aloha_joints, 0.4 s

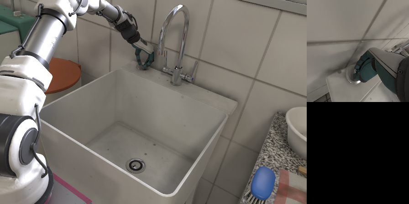R joints -28 56 -19 65 -24 44 90, 1050 64 888, 9 9 -99, 61 -79 -1, 13, tips 14 31 124, 21 60 126, 4 58 126, -12 52 122. Camera 100 -527 1427, 73 39 -56, 53 -84 11
[-0.487, 0.982, -0.326, 1.140, -0.424, 0.772, 1.567, 0.13, 0.014, 0.031, 0.124, 0.021, 0.060, 0.126, 0.004, 0.058, 0.126, -0.012, 0.052, 0.122]

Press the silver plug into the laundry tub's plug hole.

[-0.530, 0.854, -0.366, 1.354, -0.451, 0.692, 1.595, 0.00, 0.016, 0.043, 0.121, 0.021, 0.052, 0.123, 0.005, 0.054, 0.124, -0.012, 0.053, 0.122]
